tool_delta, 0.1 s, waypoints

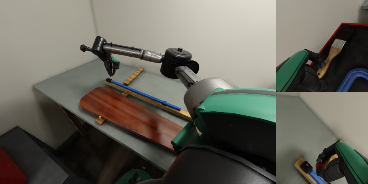R -150 332 541, 0 100 0, 23 0 97, 12, tips 14 31 124, 24 56 125, 6 59 126, -10 43 56, -22 41 51. L -764 278 -60, 0 100 0, 64 0 -77, 37, tips 15 -21 125, 24 -72 126, 7 -73 125, -10 -40 66, -22 -39 59. Base. Head -39 36. Camera 438, 6 67 74, 100 -8 0

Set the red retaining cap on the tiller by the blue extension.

R506499498500500500488t502512497i498494498m500495497r500499501l501499501 L500499500500500499501t500501500i500500500m500499500r500499500l500500500 B500500501 E501500
